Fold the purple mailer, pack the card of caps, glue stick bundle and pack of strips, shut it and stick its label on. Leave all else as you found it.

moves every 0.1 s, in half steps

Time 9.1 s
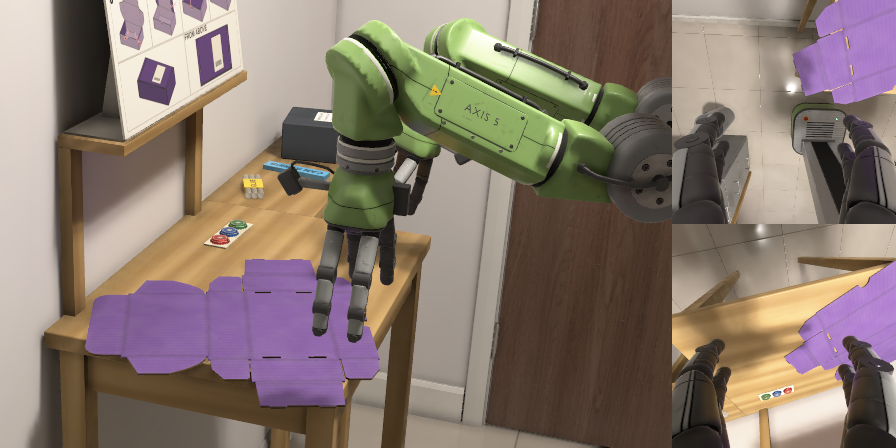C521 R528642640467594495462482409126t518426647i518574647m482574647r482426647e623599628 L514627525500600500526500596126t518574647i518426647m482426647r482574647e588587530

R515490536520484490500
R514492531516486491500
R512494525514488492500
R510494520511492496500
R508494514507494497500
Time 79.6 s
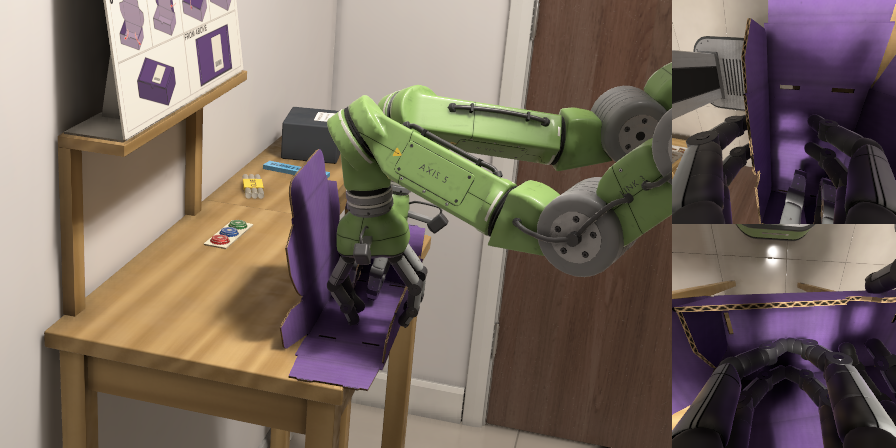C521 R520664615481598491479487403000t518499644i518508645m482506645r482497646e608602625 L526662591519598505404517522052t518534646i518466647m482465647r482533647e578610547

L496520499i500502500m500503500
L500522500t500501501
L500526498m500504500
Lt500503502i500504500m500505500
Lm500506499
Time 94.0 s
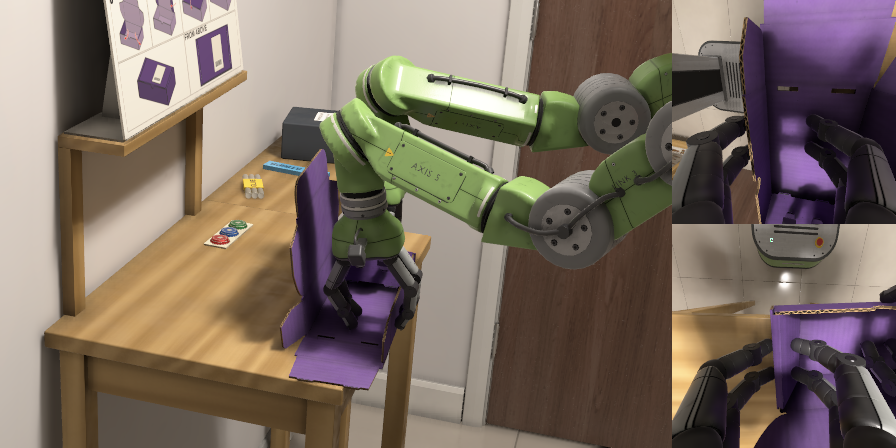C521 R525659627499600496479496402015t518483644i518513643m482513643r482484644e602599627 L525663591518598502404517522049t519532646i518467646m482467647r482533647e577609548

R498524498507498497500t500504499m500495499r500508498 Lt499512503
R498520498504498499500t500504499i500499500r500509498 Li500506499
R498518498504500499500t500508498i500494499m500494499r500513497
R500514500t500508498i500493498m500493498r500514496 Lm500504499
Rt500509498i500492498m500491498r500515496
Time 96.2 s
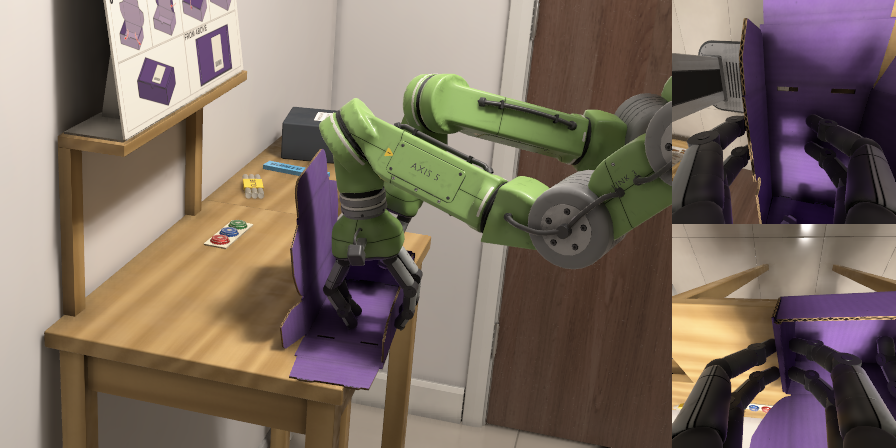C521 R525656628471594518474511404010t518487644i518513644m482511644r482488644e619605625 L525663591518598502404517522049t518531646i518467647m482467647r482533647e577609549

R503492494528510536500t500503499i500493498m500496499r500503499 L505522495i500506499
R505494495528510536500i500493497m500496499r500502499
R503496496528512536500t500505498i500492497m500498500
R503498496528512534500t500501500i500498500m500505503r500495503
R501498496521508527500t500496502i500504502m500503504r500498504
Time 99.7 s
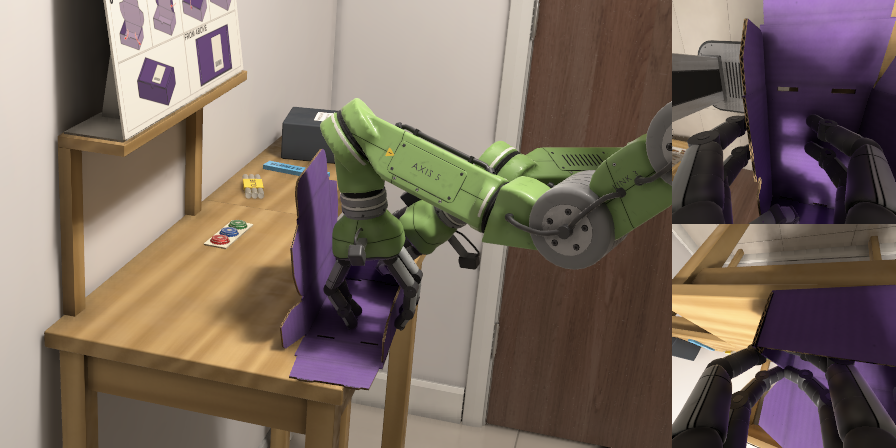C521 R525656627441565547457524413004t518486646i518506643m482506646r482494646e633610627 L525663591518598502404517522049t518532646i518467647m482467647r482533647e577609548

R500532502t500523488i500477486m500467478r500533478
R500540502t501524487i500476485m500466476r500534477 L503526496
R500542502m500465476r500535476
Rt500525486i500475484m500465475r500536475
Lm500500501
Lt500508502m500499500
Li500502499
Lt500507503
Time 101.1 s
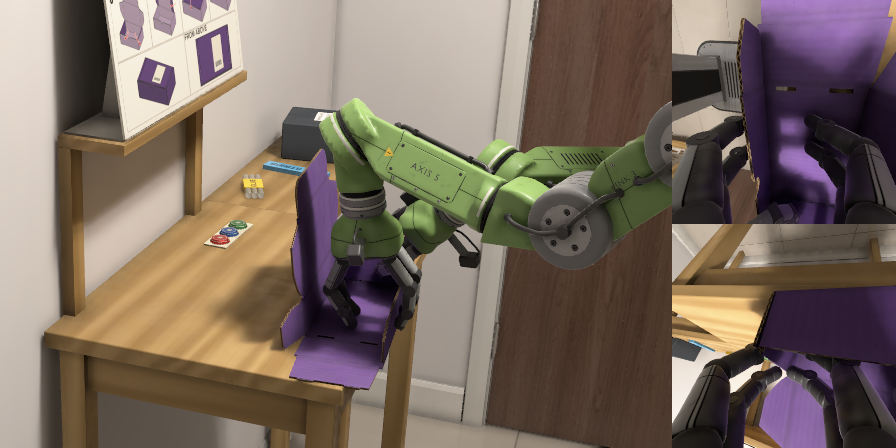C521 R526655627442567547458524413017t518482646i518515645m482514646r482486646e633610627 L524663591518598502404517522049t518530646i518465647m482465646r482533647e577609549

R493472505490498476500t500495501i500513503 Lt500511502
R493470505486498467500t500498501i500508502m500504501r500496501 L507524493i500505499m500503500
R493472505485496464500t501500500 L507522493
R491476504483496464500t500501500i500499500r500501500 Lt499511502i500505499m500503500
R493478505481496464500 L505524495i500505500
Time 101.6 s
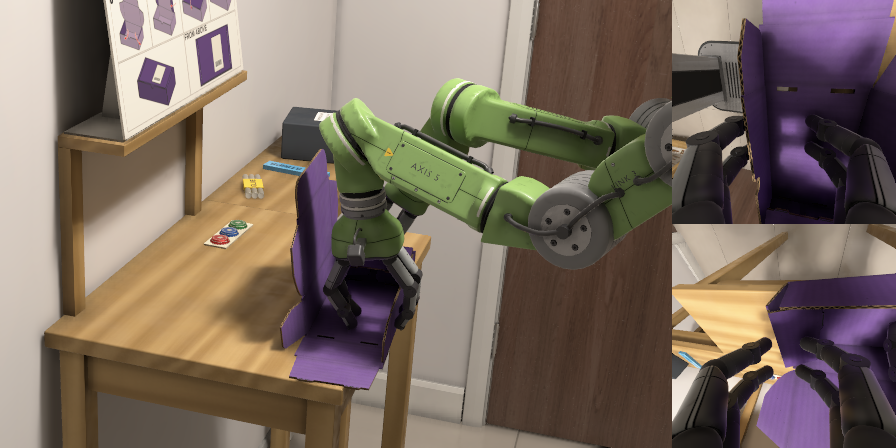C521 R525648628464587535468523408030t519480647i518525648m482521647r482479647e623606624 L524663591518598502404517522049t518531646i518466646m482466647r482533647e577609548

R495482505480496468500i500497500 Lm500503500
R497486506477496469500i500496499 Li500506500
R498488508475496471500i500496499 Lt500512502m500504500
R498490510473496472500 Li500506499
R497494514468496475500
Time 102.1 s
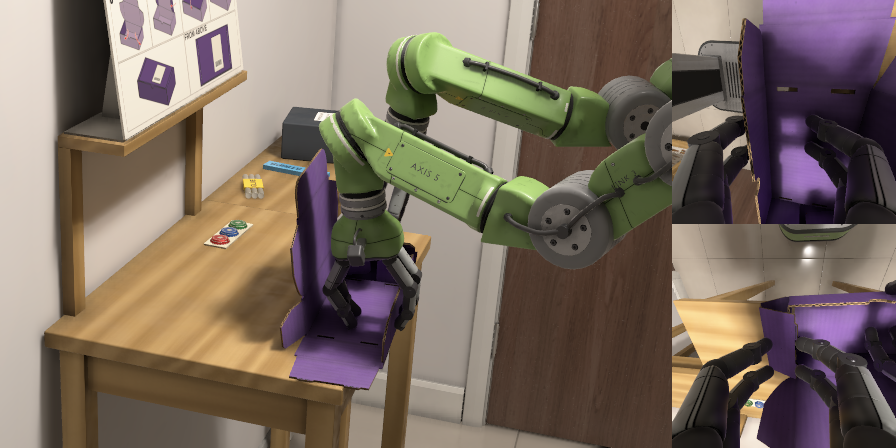C521 R526645630488598513476509403025t518480647i518521647m482521647r482479647e610599625 L524663591518598502404517522049t518531645i518466647m482467647r482533647e577609549

R497496516465496483500t500501500m500498500r500501500
R496496520463496491500t500506500i500495500m500494500r500505500 Lt500512503
R498498522462496495500 Li500506499
R498500522462498499500t500506500i500495500m500494500r500505500 Lm500504500
R498500522463498503500t500506500i500495500m500494500r500505500
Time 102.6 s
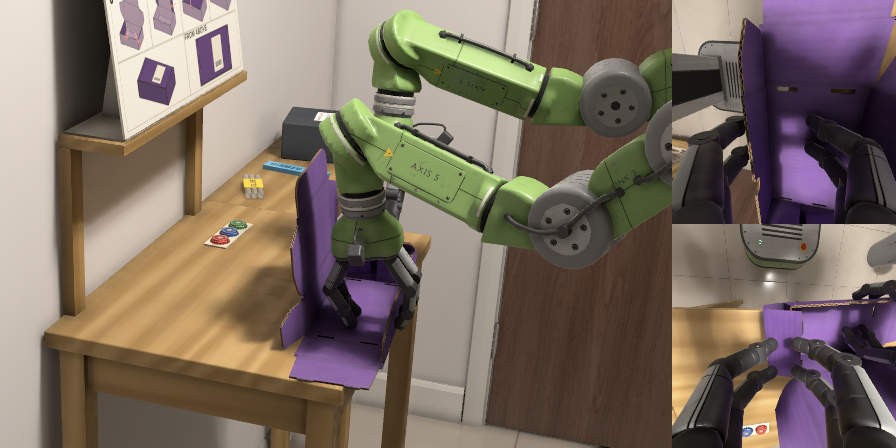C521 R526644634494597478479477405013t518487647i518516647m482514647r482484647e603594631 L524663591518598502404517522049t518531646i518467647m482467647r482533647e577609549

R498502522462498505500t500505500i500495500m500494500r500505500
R497502524462500507500t500506500i500495500m500493500r500505500
R495502526464500507500t500506500i500494500m500493500r500505500 Li500506499
R495502526464500507500i500494500m500494499r500505500 Lt500513503m500504499
R495502527462500509500i500494500r500506500
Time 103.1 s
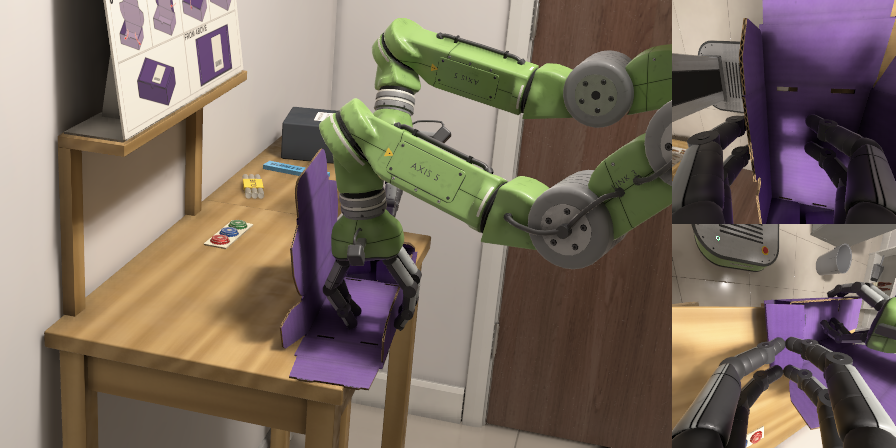C521 R525644640489583445483444419000t518495647i518509647m482506647r482491647e601593639 L524663591518598502404517522048t518531646i518467647m482467647r482533647e577609549

R494504531462502509500t500502499i500498499m500497499r500502499
R485502546468502508500t500510496i500487494m500486494r500513494 Lm500503499
R473500564475500505500t500505498i500494497m500493497r500505497
R447498561483500503500
R417498541r500505498
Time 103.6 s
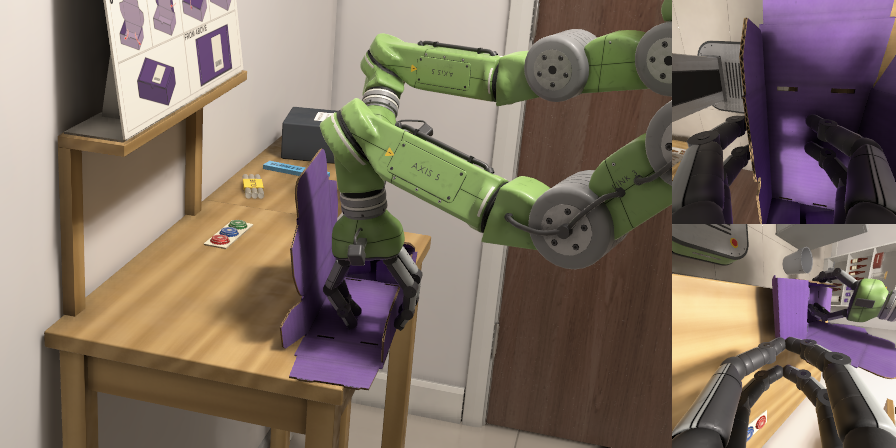C521 R517643653485566426486425436000t518496647i518508647m482504647r482492647e590589654 L524663591518598502404517522048t519531646i518467647m482467646r482533647e577609548

R401498507 Lt500513503
R399498474
R424498438t500503498r500505498
R459496408i500495498m500495498 Lt500514503
R492498417 Li500507499
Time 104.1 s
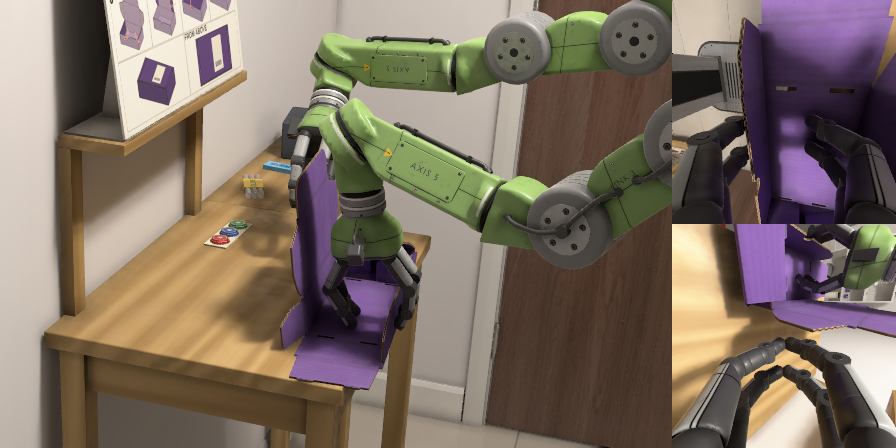C521 R499642640485567427486425435000t518495647i518508647m482504647r482492647e575583655 L524663591518598502404517522048t519530646i518466647m482466646r482533647e577609548

R517498454 Lt500515503
R530500483 L507522495i500508499
R532502492 Lm500504500
R530502492m500496498 Lm500504500
R530504492r500504498e531520488
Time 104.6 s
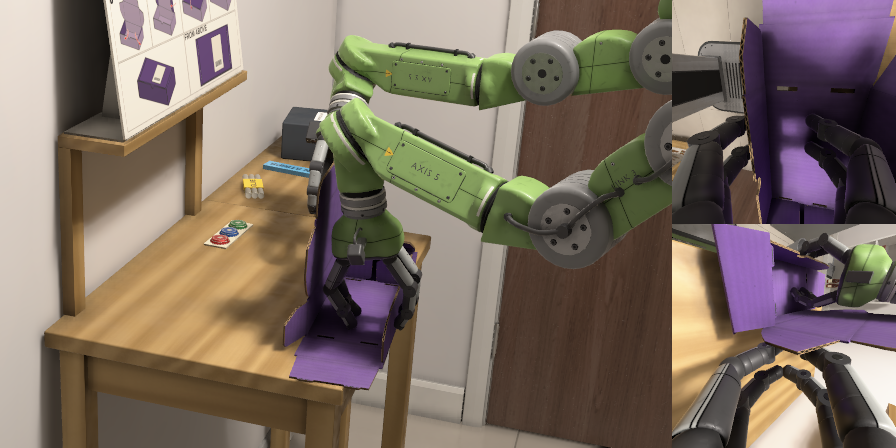C521 R507642636484567428485426434000t518495646i518508647m482505647r482492647e584589649 L524663591518598502404517522048t519531646i518467647m482467647r482533647e577609549

R513504509t500508496i500489494m500489494r500511494e509508504
R483506535t500514492i500480489m500480488r500520489e472488527 Lt499515503e496502497
R478508561t500518490i500474485m500474484r500526485
R493510576t500514492i500479488m500479488r500521489
R509514581t500516492i500476487m500477487r500523488
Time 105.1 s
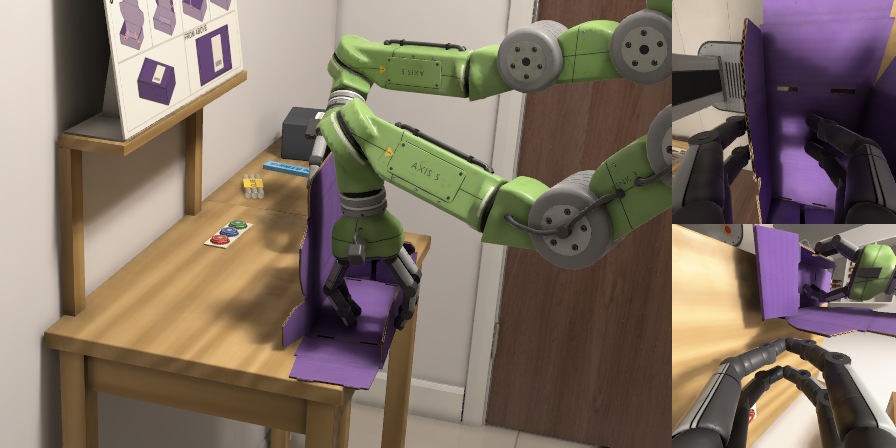C521 R506644650485566427486425435000t518497646i518507646m482503646r482493646e580586656 L524663591518598502404517522048t518531646i518467647m482467647r482533647e577609548

R517512581t500519490i500472484m500473484r500527485
R513508558t500521488i500469481m500470480r500530482 Lt500514502
R505504525502500500500t500523485i500466477m500467476r500533478
Rt500525483i500463474m500464473r500536475 Li500506499m500503499
Rt501522486i500467479m500468478r500532479
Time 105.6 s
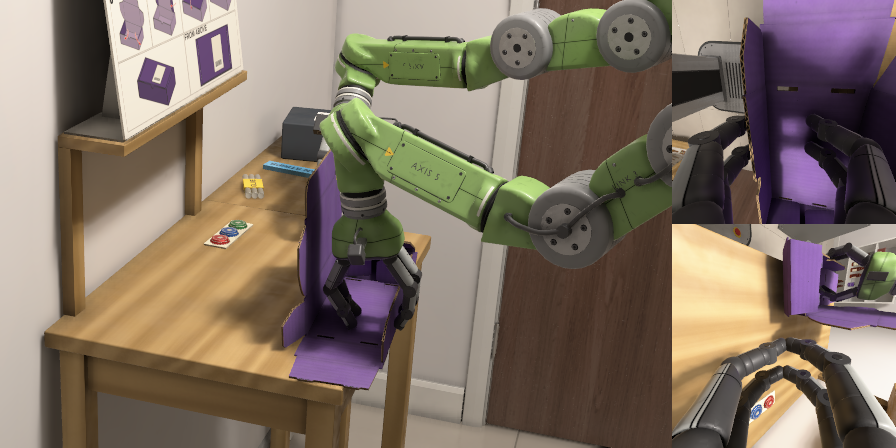C521 R508645660485567427486425435000t518498645i518507646m482503646r482494645e578583663 L524663591518598502404517522048t519531646i518467647m482467647r482533647e577609548

Rt501515491i500476486m500477486r500523487
Rt500508495i500486493m500486492r500513493
R505506497498500500500t500500499i500496498m500497498r500503498
R533526490494500501500t500499499i500498499m500499499r500501499
R563548482487500502500i500499499r500501499
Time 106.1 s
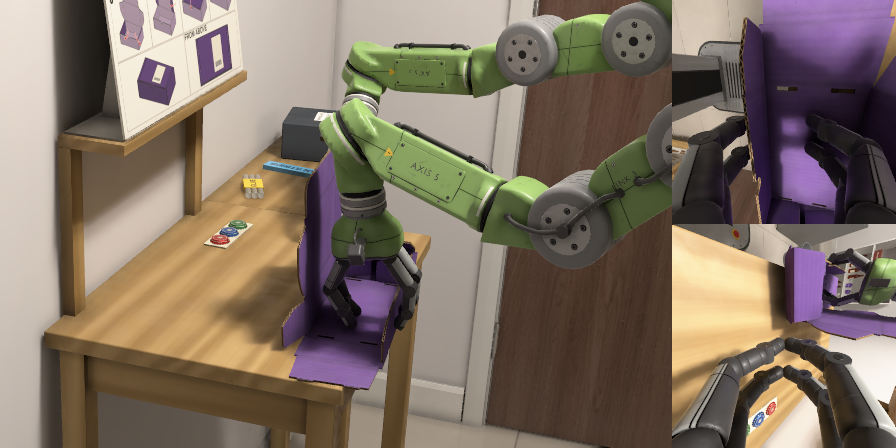C521 R513649659484564425486423437000t518494646i518507646m482505646r482492646e581586662 L524663591518598502404517522048t519531646i518467647m482467647r482533647e577609549

R574556478485500503500
R569554471483498505500i500498499
R556552452483498503500
R537544436487500502500m500497498
R511514435494500501500t500502499
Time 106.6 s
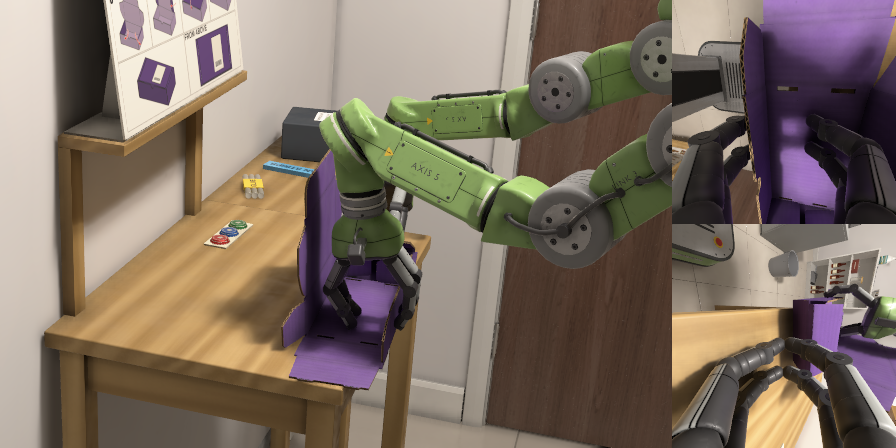C521 R528661647483554417489416448000t518494645i518508646m482505646r482491646e593597656 L524663591518598502404517522048t519531646i518467647m482467646r482533647e577609549

R493490442r500503499
R488484449i500497499
R489490453
R490496459 L505522495t499514503
R490494467m500497499
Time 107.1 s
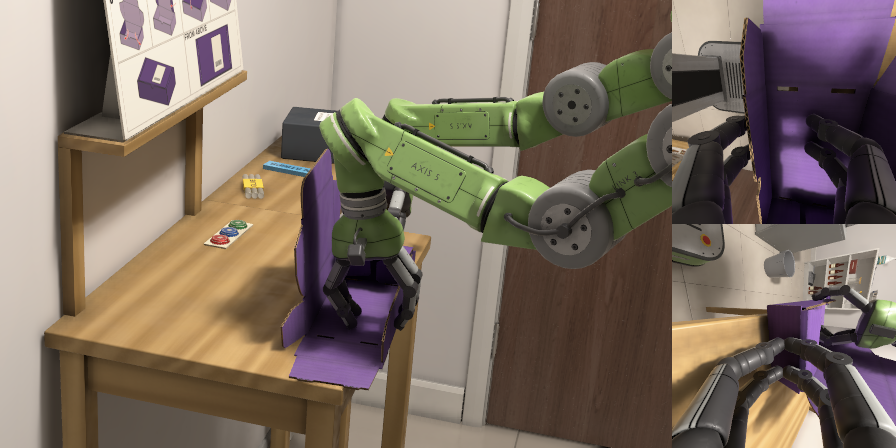C521 R526658635483554417489416448000t518494645i518507646m482505645r482492646e597599648 L524663591518598502404517522048t518531646i518467647m482467646r482533647e577609549

R495478485
R498462500502500500500i500499499m500498499
R500464502513500498500t500495500i500505500m500504500r500496500 Lt499514502i500506498
R498474498524500494500t500485501i500514501m500516501r500487501 Lm500503500
R496480497528500493500t500479501i500519501m500522501r500481501
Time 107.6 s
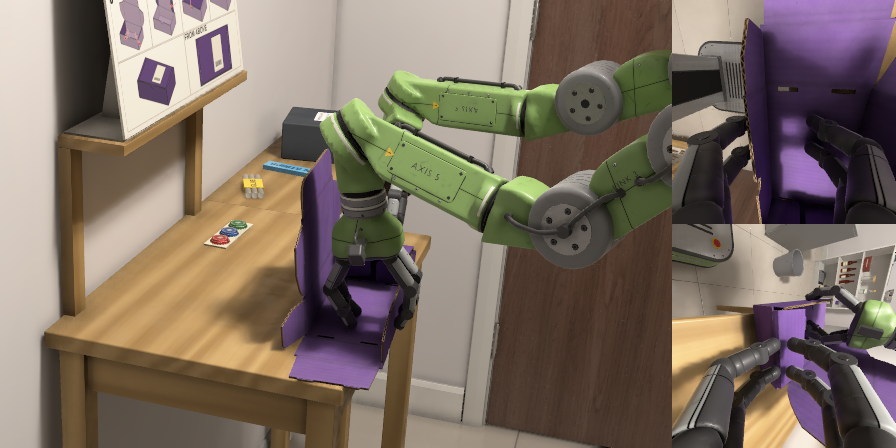C521 R526651634484563424487423438014t518485646i518514646m482513646r482485646e600598644 L524663591518598502404517522048t518532646i518467646m482467646r482533647e577609548

R497482495528500493500r500484501
R496488487526498493500t500492500m500510500r500489500 Lt500513503i500505499
R494496480526498493500i500503500m500503500r500496500
R492500476528500493500i500499500m500499500r500502500
R493502474532500494500t500505499i500491498m500491498r500511498 Li500505500
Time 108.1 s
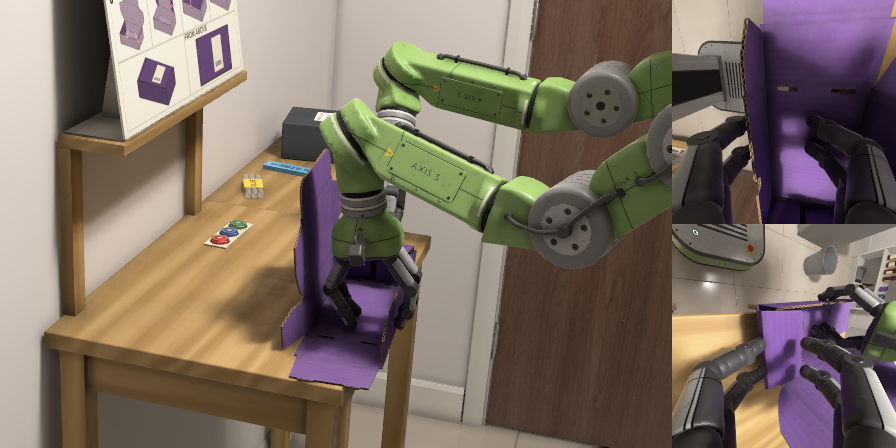C521 R525649631488582444483442420037t518473646i518526647m482526646r482473647e603596638 L524663591518598502404517522048t518531646i518467646m482467647r482533647e577609548

R494504478528500493500t500505499
R495506485524500494500i500492498
R494506491521500496500t500498501i500505501m500505501r500497501
R496508489522500494500r500494502
R497510485526500493500m500506502r500493502
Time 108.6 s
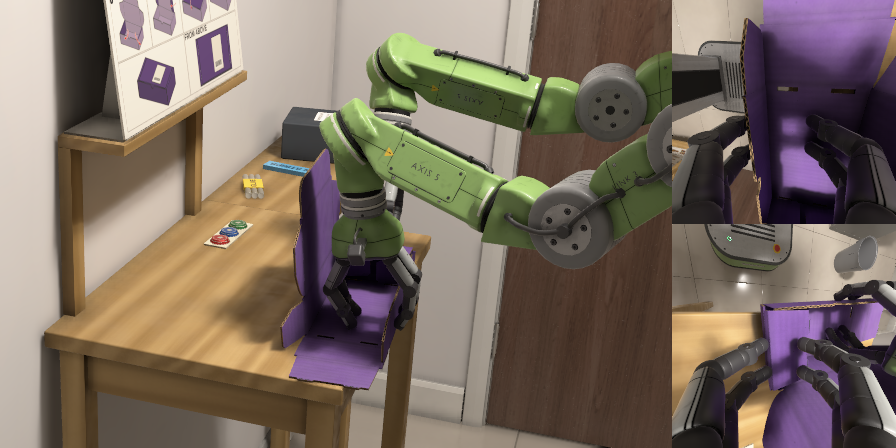C521 R524650628492593464481463409032t518475646i518523646m482524646r482478646e603596633 L524663591518598502404517522048t518531646i518467647m482467647r482533647e577609549

R497516485532500492500r500494501
R497522485530500494500
R496528487524500492500t500501500m500499500r500497502 Lm500502499
R498536489522498492500t500504499i500494499m500493498r500502501 Lt500512502
R497544493522498492500t500506498i500491498m500491497r500503501
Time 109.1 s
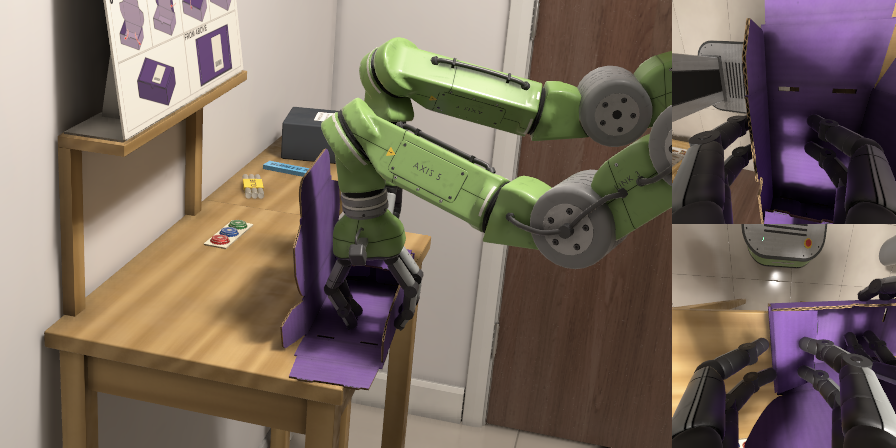C521 R524653627496599489480489403030t518477646i518523646m482522646r482484641e602596628 L525663591518598502404517522049t518533646i518468647m482468646r482533647e577609549

R499550494516500493500m500492498 L503526496m500501500
R499556494510500492500t500504499m500495499r500500505 Lt500510502i500503499
R499556494506498491500i500496499r500498507 Lm500500501
R499556494502498492500t500502500i500496499m500496499r500498509 Lt499509502i500502499m500499500
R499558494500498492500t500502500i500495499m500495499 Lt499508502i500501500
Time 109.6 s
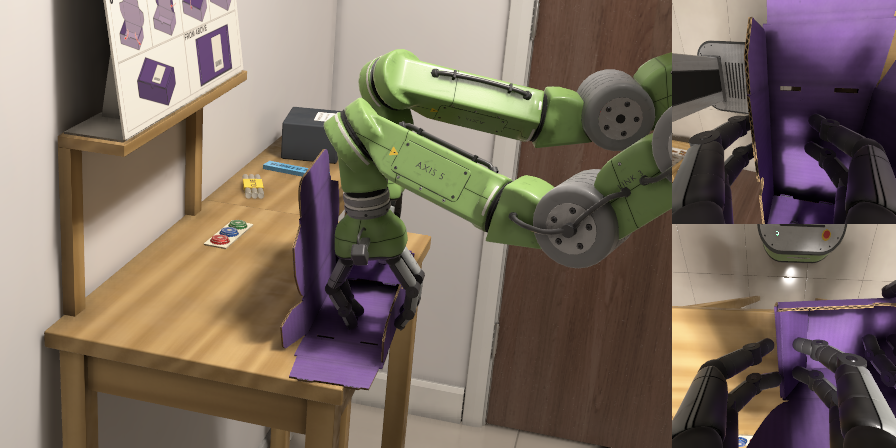C521 R524655628496600500478499402019t518482645i518517645m482517644r482490633e601597627 L525663591517598502404516522049t519534646i518470646m482468647r482533647e577609549

R499558494500498490500t500503499i500494498m500494498r500498510 Lt499507502m500499500
R500556492t500503499i500493498m500493498r500498511 L500528498i500499500m500499500
R500554492t500503499i500492498m500492498r500499512 Lt499506502
R500554492t500503499i500492497m500491497r500500512 L501528496
Rt500503499i500491497m500491497r500501512 Lt499506502i500499500
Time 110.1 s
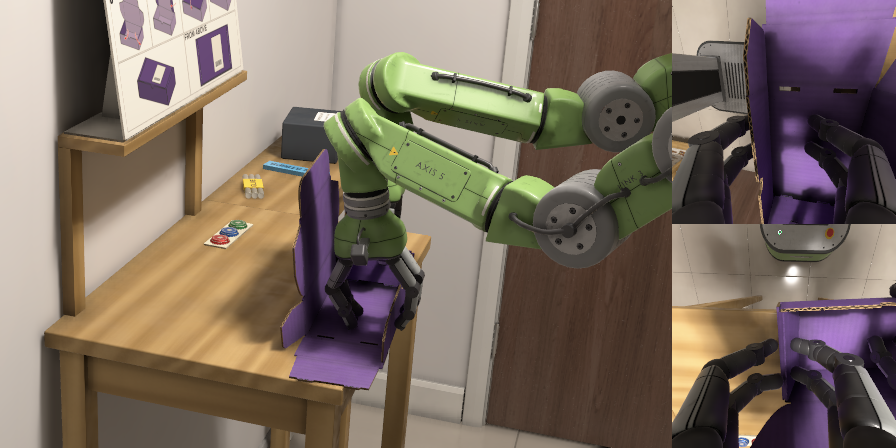C521 R524656629496600502478501402012t518487643i518515644m482514644r482492631e601598626 L525663591517599502404516522049t518533646i518468646m482467646r482533647e577609549

R500552492t500503499i500490496m500490496r500501512
R500552492t500503499i500489496m500489496r500502512 Lt499506502
Rt500503499i500489495m500488495r500502511 Lt499505502
Rt500503498i500488494m500487494r500503511
Ri500487494m500486494r500504511
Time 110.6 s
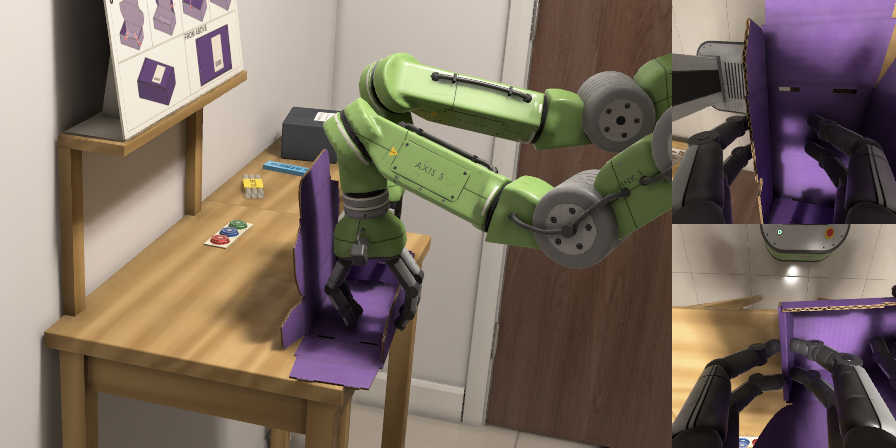C521 R524656629496600501478501402007t518490642i518513643m482513644r482493630e601598627 L525663591517599502404516522049t518533646i518467646m482467646r482533647e577609549

Rt500504498i500486493m500485493r500505510
Ri500485493m500484492r500506510
R500546490t500505498i500484492m500483492r500507510
R500538492t500505498i500483492m500482491r500508510 Lt500505502
R500528492502496498500t500506497i500482491m500481490r500509509
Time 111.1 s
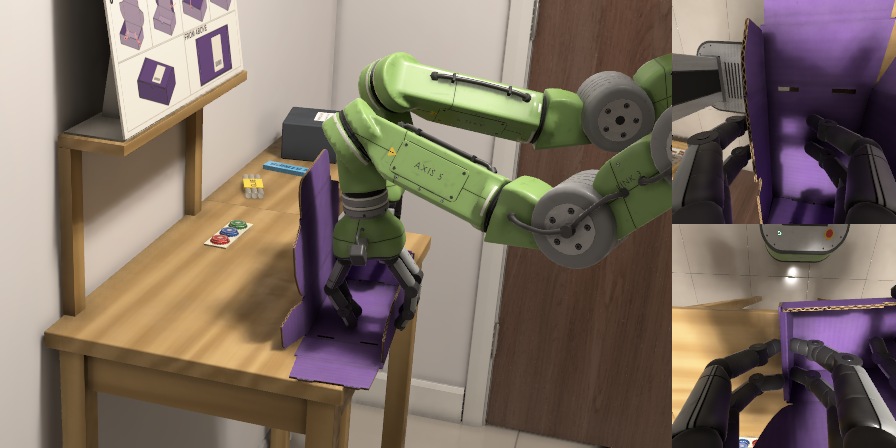C521 R524656629496600501478500402006t518491642i518513644m482513644r482493630e601598627 L525663591517599502404516522049t518532646i518467646m482467646r482533647e577609549

R502520490511498514500t500507497i500481490m500480490r500509508
R502514490517500528500t500507496i500479489m500479489r500511506
R504510491520500532500t500509496i500479489m500479489r500513503 L507526495
R504506491522502533500t500508496i500482491m500482491 L507524495i500502500
R503504493524506533500t500508496i500485492m500486492r500512498 Lt500508502
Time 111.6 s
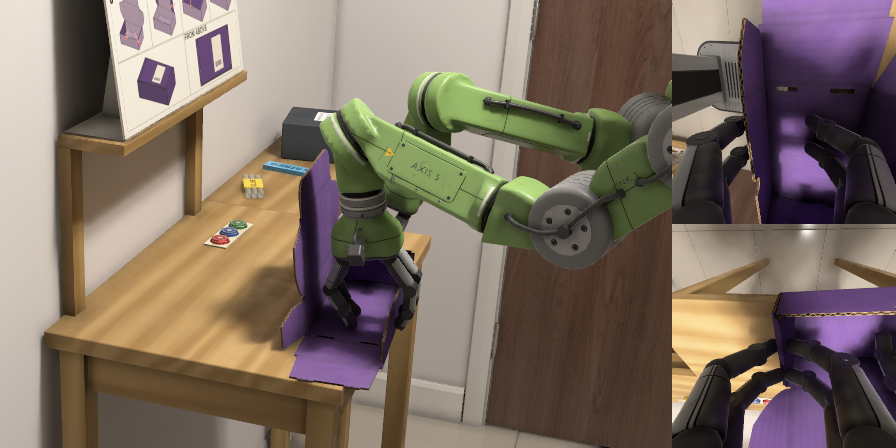C521 R524654628468593520474511404005t518488643i518509642m482507642r482493641e618604625 L524663591518598502404517522049t518530646i518465647m482466647r482533647e577609549

R503504494526508534500t500507497i500489495m500492496r500511496 Lm500502500
R503502494528510534500t500505498i500494498m500497499r500508496e552524504 L507524493t500509502i500503500e498500498
R505500495528510536500t500504498i500497499m500500501r500506496 Li500504500m500503500
R503500494528510536500t500510497i500494499m500493498r500507498 Lt499510503
R503502496521510529500t500516494i500485494m500484493r500514494 Li500504500
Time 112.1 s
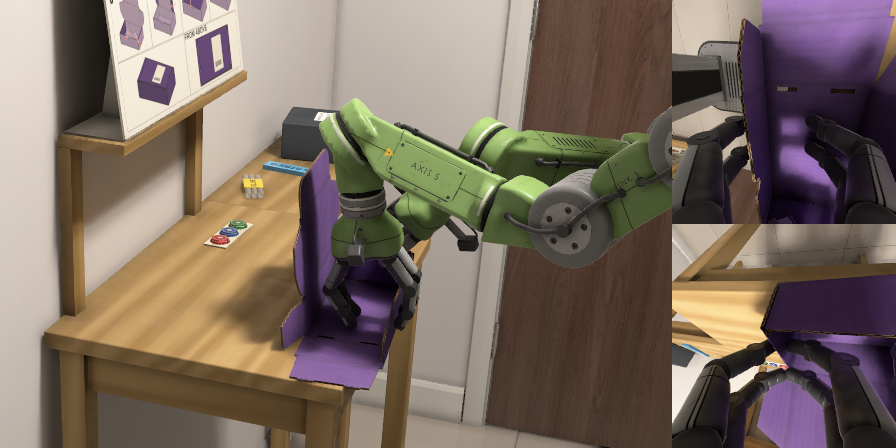C521 R525653628444570544459524412007t518487644i518509643m482507642r482495641e631609626 L524663591518598502404517522049t518531646i518466647m482466647r482533647e577609548

R501504496511506514500t500521489i500477488m500476486r500520489 Lm500503500
Rt500521489i500476487r500521488 Li500504500
R496506499t500523488i500474486m500475485r500523487 Lt500510502
R496506497500500500500
Ri500475487 Li500504499
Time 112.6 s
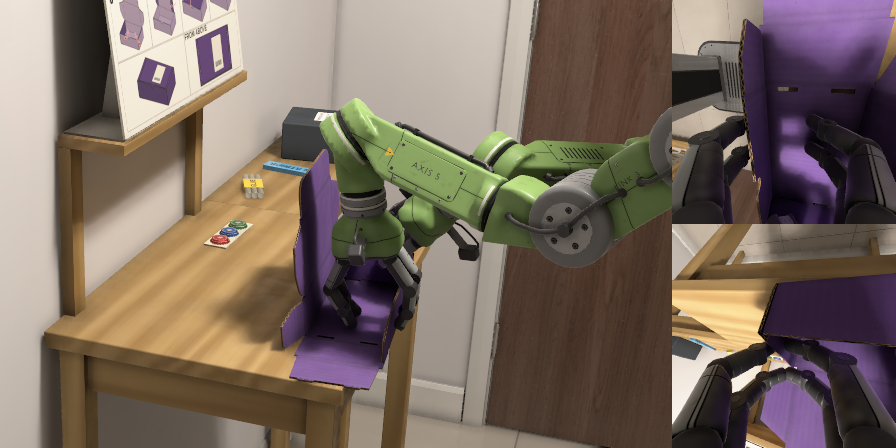C521 R525653627442566547457524413005t518487645i518508643m482506643r482497641e632610627 L524663591518598502404517522049t518531646i518467647m482467647r482533647e577609548

R496508497t501524487 Lt500510502i500504499
R496512499 Li500504499
R496514497
R496516497
R496522497 Lm500502499
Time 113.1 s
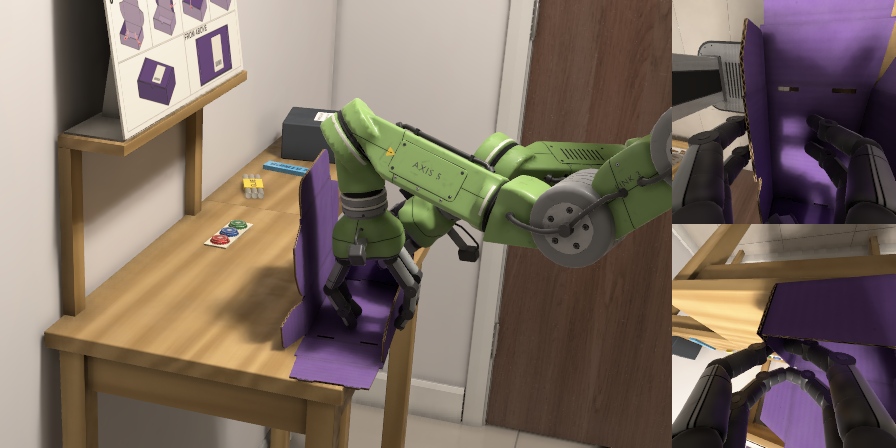C521 R525653627442566547457524413004t518487645i518507643m482506643r482497641e632610627 L525663591518598502404517522049t519532646i518467647m482467647r482533647e577609548

R496526499i500477488
R496532499t500523489i500475485
R498536500
R498538500 Lm500501500
R498540502
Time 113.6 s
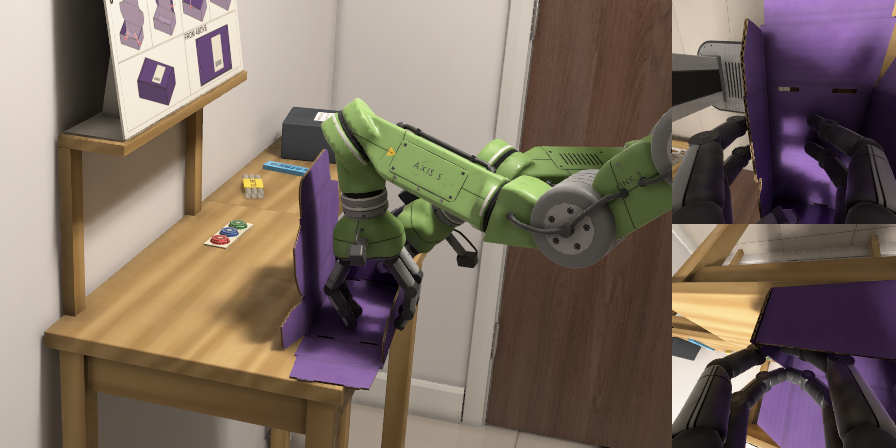C521 R525655627441566547457524413003t517485646i518504640m482506643r482497641e632610626 L525663591518598502404517522049t518533646i518468647m482468646r482533647e577609548

R500540502
Rt501525487i500479489 Lt500508503i500502500m500501500
Lm500499500
L503526496
Lt500508502m500499500
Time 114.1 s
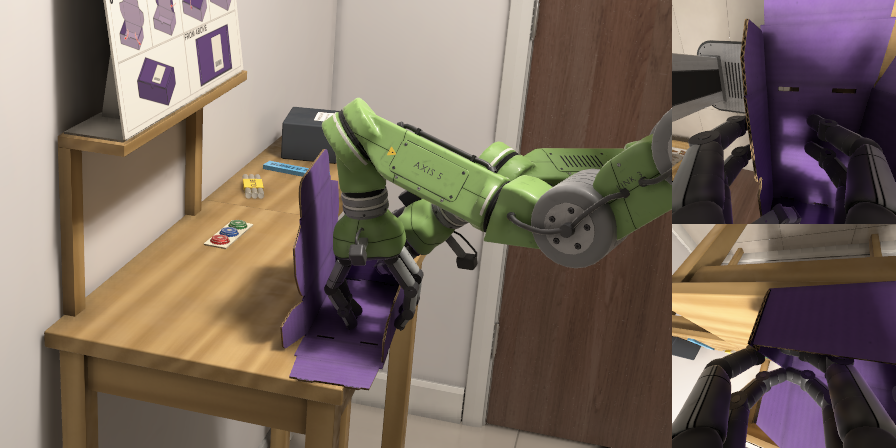C521 R524655627441565548457524413003t517484646i518503640m482506643r482497641e631611626 L525663591517598502404516522049t518532647i518468647m482467646r482533647e577609548

Rt501527486i500478488m500473484r500523486 Lt500508502i500502499
R501528504t501528485i500478487m500472483r500524485
R501520504i500477487 Lt500507502i500501499
R501512504i500477486m500472482
R501504504
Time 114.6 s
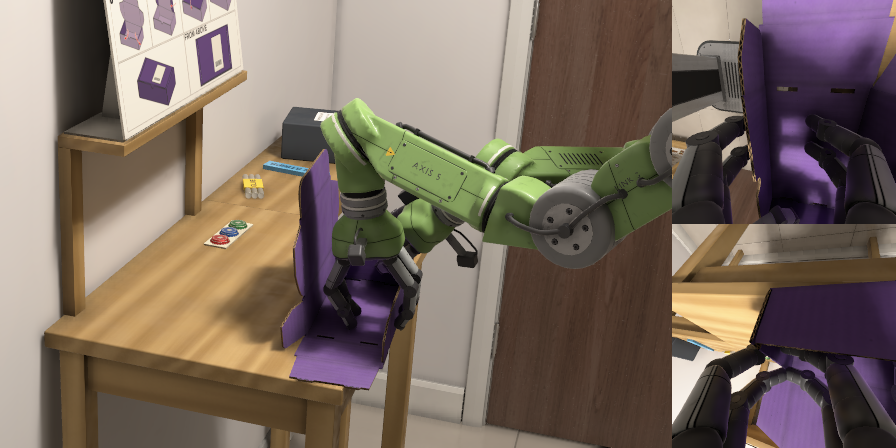C521 R525655627441566547457524413003t518485646i518504641m482506643r482497641e632610626 L524663591517598502404516522049t518531646i518466646m482466647r482533647e577609548

R501502504 Li500503500
R500504502
R500510502 L507524495t500510502i500504500m500502500
R500518502
R500526502 Li500504500
R500532502 Lm500502500
